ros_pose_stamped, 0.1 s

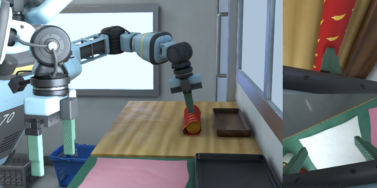R 439 -362 137, 0 0 -100, 0 100 0, 110. L 546 449 62, 19 4 -98, 96 17 20, 0. Base. Camera 813 -1035 391, -29 94 -18, 96 29 -1
right_pose: {position: {x: 0.4387, y: -0.3616, z: 0.1372}, orientation: {x: 0.000, y: 1.000, z: 0.000, w: 0.000}}
right_gripper: {position: 0.1100}
left_pose: {position: {x: 0.5458, y: 0.4488, z: 0.0619}, orientation: {x: 0.638, y: 0.763, z: 0.079, w: 0.061}}
left_gripper: {position: 0.0000}
base: {forward: 0.0000, left: 0.0000, turn_left: 0.000}

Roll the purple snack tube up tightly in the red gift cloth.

right_pose: {position: {x: 0.4390, y: -0.3615, z: 0.1369}, orientation: {x: 0.000, y: 1.000, z: 0.000, w: 0.000}}
left_pose: {position: {x: 0.5737, y: 0.4542, z: 0.0578}, orientation: {x: 0.639, y: 0.763, z: 0.078, w: 0.060}}
left_gripper: {position: 0.0002}
